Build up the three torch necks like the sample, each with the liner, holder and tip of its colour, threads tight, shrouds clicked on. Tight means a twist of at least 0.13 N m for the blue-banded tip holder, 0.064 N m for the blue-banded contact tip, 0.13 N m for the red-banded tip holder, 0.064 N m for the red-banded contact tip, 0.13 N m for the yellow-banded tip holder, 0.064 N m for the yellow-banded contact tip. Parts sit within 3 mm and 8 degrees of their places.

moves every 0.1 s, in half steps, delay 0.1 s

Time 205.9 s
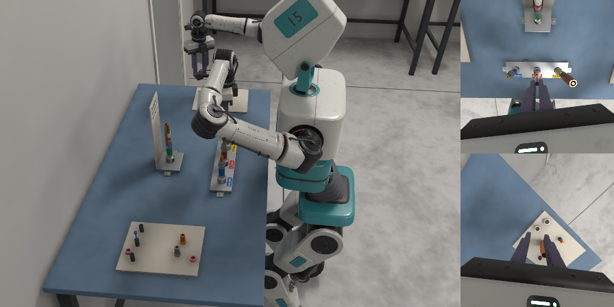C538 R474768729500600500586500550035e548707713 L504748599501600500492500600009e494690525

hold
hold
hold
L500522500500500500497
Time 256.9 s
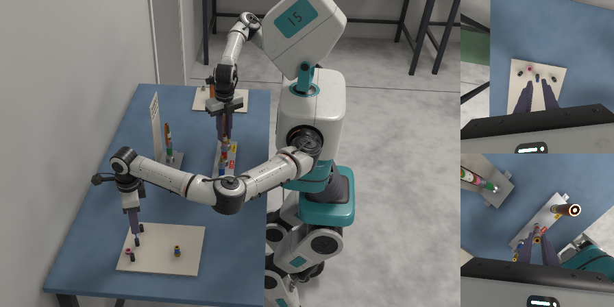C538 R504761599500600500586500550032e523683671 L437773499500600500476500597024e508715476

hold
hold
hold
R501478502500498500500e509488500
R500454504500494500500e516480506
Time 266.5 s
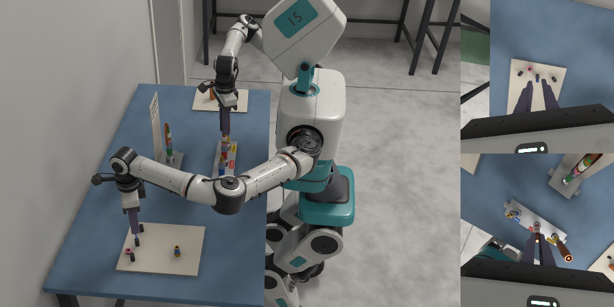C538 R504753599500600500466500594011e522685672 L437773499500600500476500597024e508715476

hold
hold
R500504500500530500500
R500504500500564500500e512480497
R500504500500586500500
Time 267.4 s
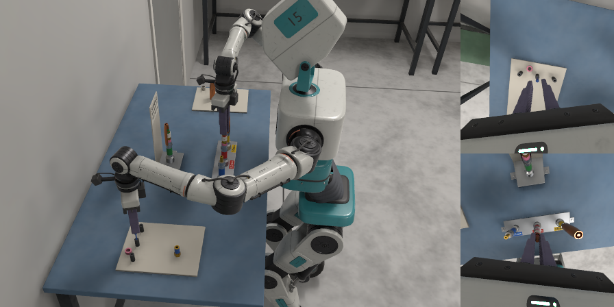C538 R504754599500600500545500589011e526679671 L437773499500600500476500597024e508715476

R500506500500606500500e523466488
R500506500500606500500
R500506500500606500500
R500506500500604500500e529466481
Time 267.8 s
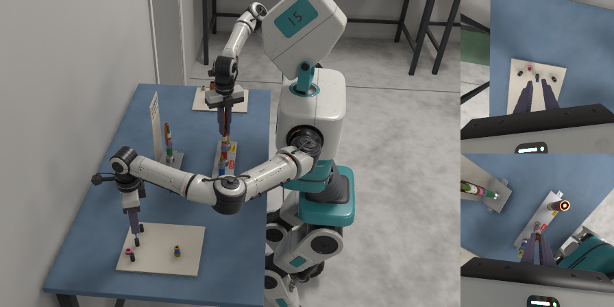C538 R504754599500600500595500530011e531671668 L437773499500600500476500597024e508715476

R500506500500604500500
R500504500500606500500
R500504500500606500500e533464470
R500504500500606500500
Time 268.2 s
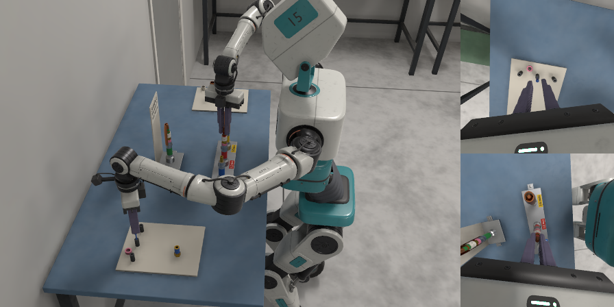C538 R504754599500600500588500452011e537665663 L437773499500600500476500597024e508715476

R500504500500606500500
R500504500500604500500
R500504500502604499500e520484476
R500504500502606499500e505496491
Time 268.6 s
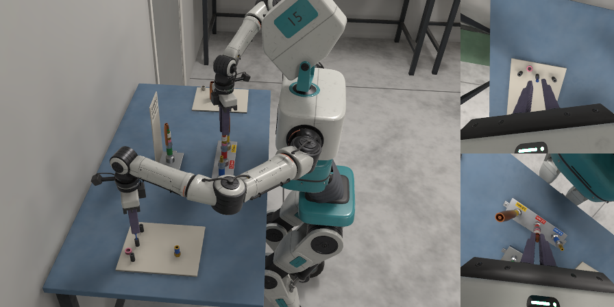C538 R504754599500600499527499404011e544658656 L437773499500600500476500597024e508715476

R500504500500606500500e497502499
R500504500500606500500e499500498
R500504500500606500500e502498495
R500504500500604500500e499500498
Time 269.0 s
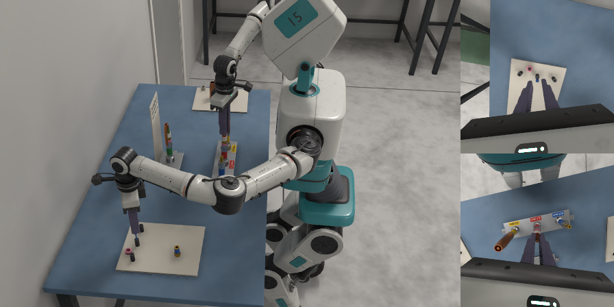C538 R504754599500600500449500414011e545657655 L437773499500600500476500597024e508715476

R500504500500602500515e496504502
R500504500500588500510
R500504500500566500500
R500504500500522500500
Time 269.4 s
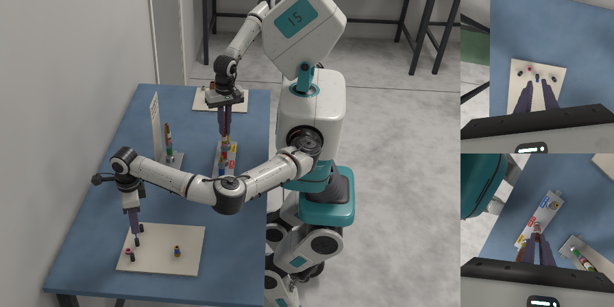C538 R504754599500600500404500471011e546657654 L437773499500600500476500597024e508715476

R500502500500478500500
R500500500500438500500
R500498500500410500500
R500500500500400500500
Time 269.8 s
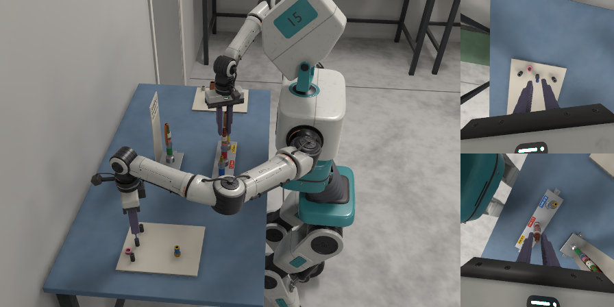C538 R504754599500600500408500461021e544658656 L437773499500600500476500597024e508715476

R498500501500400500500
R500500500500398500500
R500500500500398500500
R500502500500398500500
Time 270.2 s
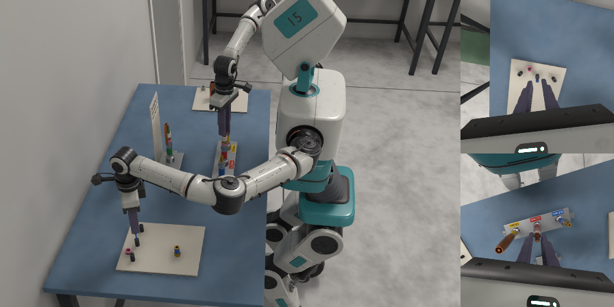C538 R504754599500600500462500408021e537665663 L437773499500600500476500597024e508715476

R500500500500398500500
R500500500500398500500e477528517
R500500500500400500500
R500502500500400500500
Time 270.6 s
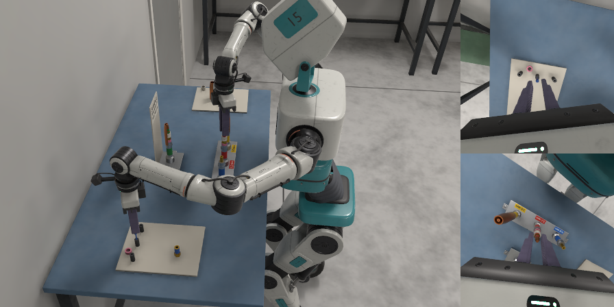C538 R504754599500600500539500408021e530672668 L437773499500600500476500597024e508715476

R500502500500398500500
R500500500500398500500
R500500500500398500500e484528507
R500500500500398500500
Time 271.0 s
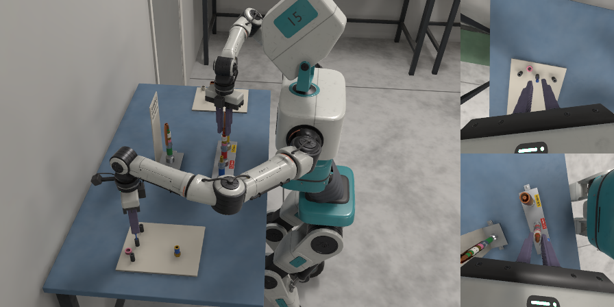C538 R504754599500600500592500462021e525680671 L437773499500600500476500597024e508715476

R500500500500398500500
R501500502500398500500
R501502502500398500500e487524501
R500502500502398499500
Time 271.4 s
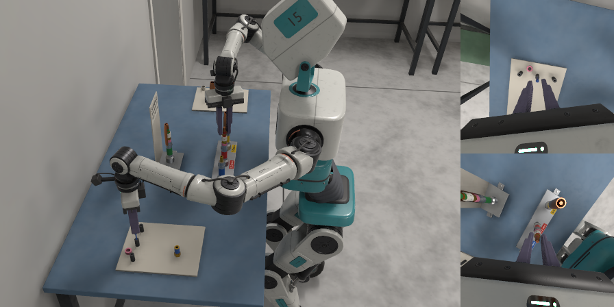C538 R504754599500600499592500538021e522687673 L437773499500600500476500597024e508715476

R501500497500398500500
R500500500500398500500
R501500502500398500500
R500500500500398500500e490520498
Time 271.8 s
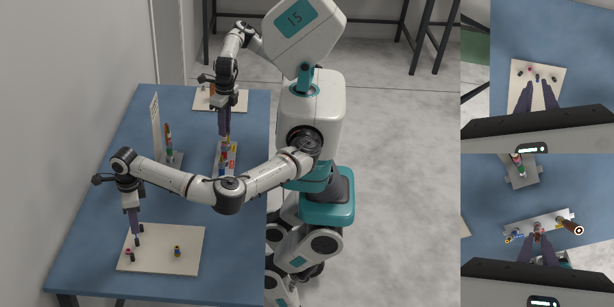C538 R504754599500600500538500592021e519693673 L437773499500600500476500597024e508715476

R500502500500398500500
R500500500501398502500
R500500500503400501479
R500500500502410499500
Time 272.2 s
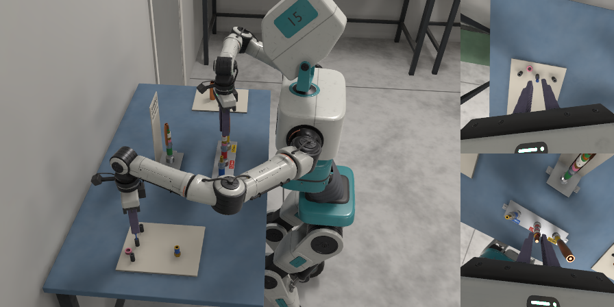C538 R504754599500600499462501592021e516698673 L437773499500600500476500597024e508715476

R500500500500428500500e496514500
R500502500500458500500
R500500500500486500500
hold
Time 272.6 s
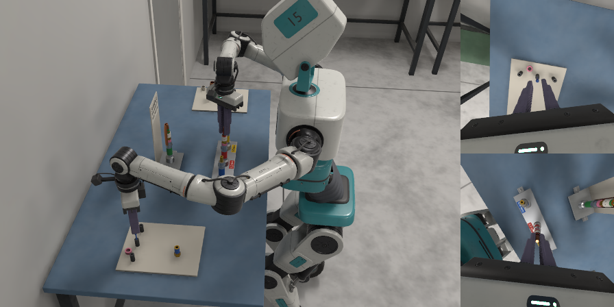C538 R504754599500600500420500560011e515701672 L437773499500600500476500597024e508715476

hold
hold
hold
R500500500500532500500
R500500500500564500500
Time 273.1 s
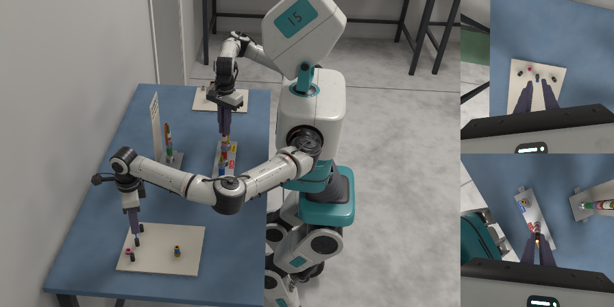C538 R504754599500600500420500559011e515702672 L437773499500600500476500597024e508715476

R500500500500586500500e508478503
R500500500500600500500
R500500500500606500500
R500500500500606500500e512472501
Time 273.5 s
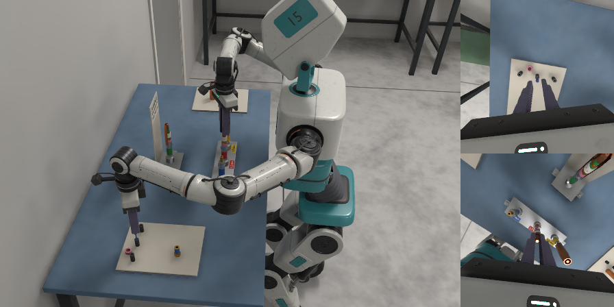C538 R504754599500600500469500595011e517697673 L437773499500600500476500597024e508715476

R498500501500606500500
R498500501500606500500
R498500501500606500500
R498500501500606500500e516468497
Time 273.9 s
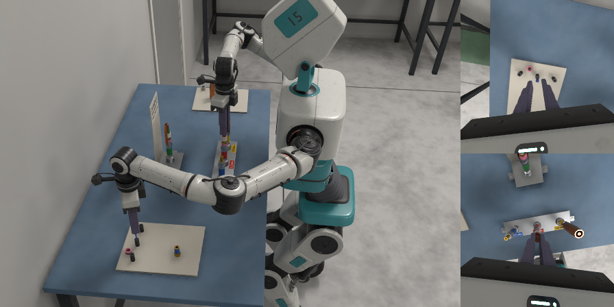C538 R504754599500600500548500588011e519692673 L437773499500600500476500597024e508715476

R498500501500608500500
R498500501500608500500
R501500502500606500500
R501500502500606500500e518466492
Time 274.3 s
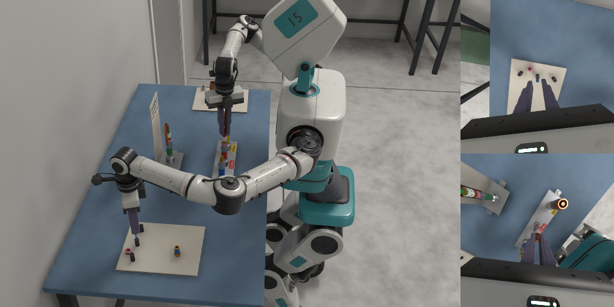C538 R504754599500600500597500524011e522685672 L437773499500600500476500597024e508715476

R501500502500606500500
R501500502500606500500
R501500502502606499500e522464486
R501500502502606499500
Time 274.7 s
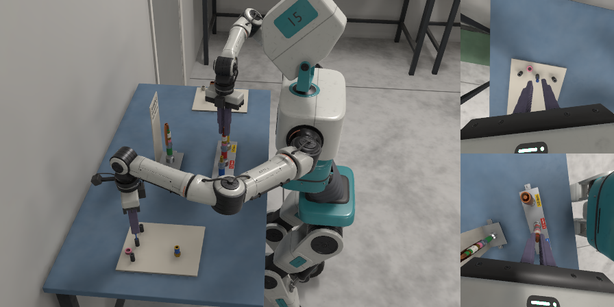C538 R504754599500600499584500446011e526678671 L437773499500600500476500597024e508715476

R501500502500606500500
R501500502502606499500
R501500502502606499500e528462474
R501500502500608500500
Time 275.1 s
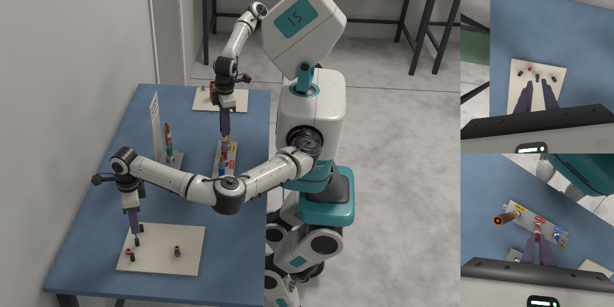C538 R504755599500600500518500402011e531671668 L437773499500600500476500597024e508715476

R500500500500606500500
R500500500502606499500
R500500500502606499500
R500500500500604500514
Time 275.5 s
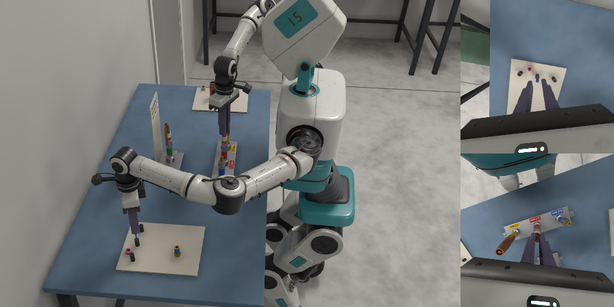C538 R504755599500600500440500420011e538663662 L437773499500600500476500597024e508715476

R500500500500588500510e533472466
R500500500500564500500
R500500500501522502500
R500500500500478500500
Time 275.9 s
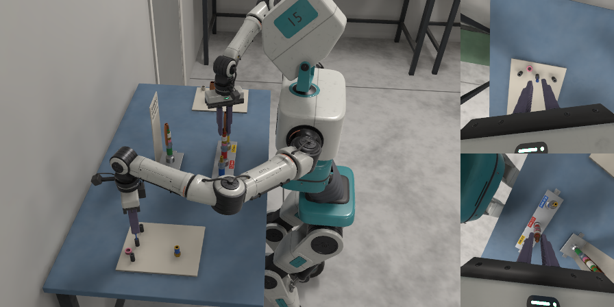C538 R504755599500600500403500474021e544657656 L437773499500600500476500597024e508715476

R500500500502436499500
R500500500500408500500
R500500500500398500500
R501500502500398500500
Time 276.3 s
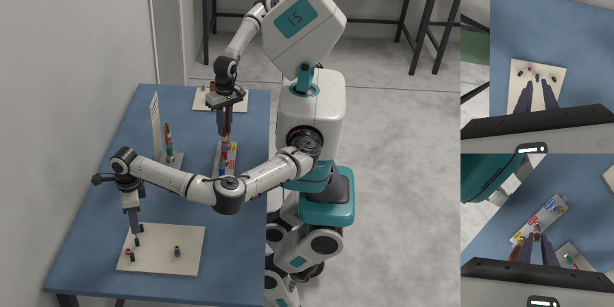C538 R504755599500600500422500437021e540661660 L437773499500600500476500597024e508715476

R500500500500398500500
R500502500500398500500
R498502501500398500500e475530518
R500500500500398500500
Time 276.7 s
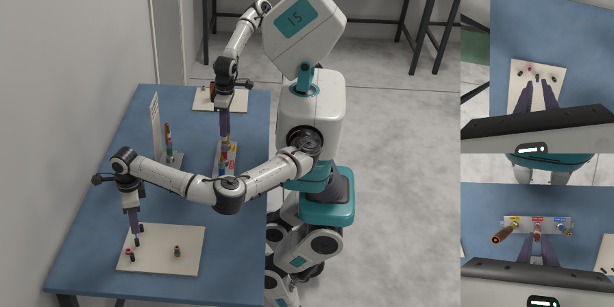C538 R504755599500600500490500401021e533669666 L437773499500600500476500597024e508715476

R499500498500398500500
R500500500500398500500
R500500500500398500500
R500500500500398500500e483528510
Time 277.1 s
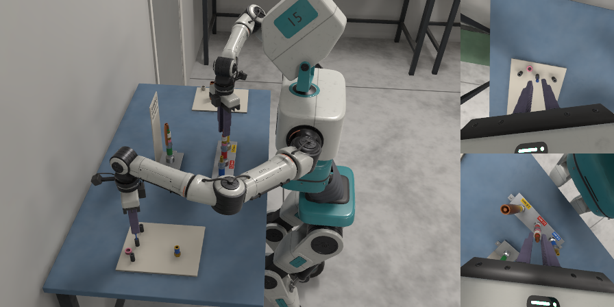C538 R504755599500600500563500423021e528676670 L437773499500600500476500597024e508715476

R500500500500398500500
R500500500500398500500
R501502502500398500500
R500502500500398500500e485526505
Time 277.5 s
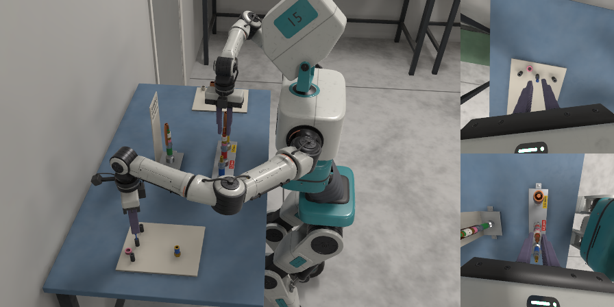C538 R504754599500600500600500490021e524683672 L437773499500600500476500597024e508715476

R500500500502398499500
R502500499502398499500
R500500500500398500500
R500500500500398500500e489524500
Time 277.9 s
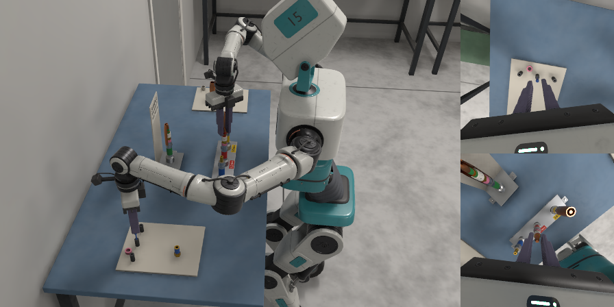C538 R504755599500600500577500563021e520689673 L437773499500600500476500597024e508715476

R500500500500398500500
R500500500500398500500
R500500500502398499500
R500502500500396500500e491520495
